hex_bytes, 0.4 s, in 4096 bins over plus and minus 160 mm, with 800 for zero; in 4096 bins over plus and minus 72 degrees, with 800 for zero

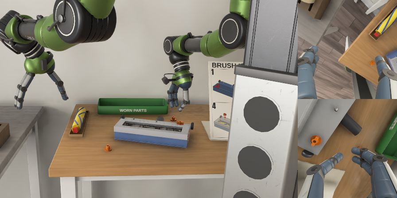R 125 386 1191, -9 98 16, -51 -18 84, 19, tips 0 -19 146, 12 17 147, -12 18 146. L -326 304 957, 1 100 0, 79 0 62, 126, tips 0 75 145, 12 -74 147, -12 -74 147. Base. Camera 474, 1 29 96, 100 -3 0

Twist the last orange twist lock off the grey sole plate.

8A559079089179BAD0D978008008008008008008008008007FE7FC800800800800000800800800800800800800800800800800800
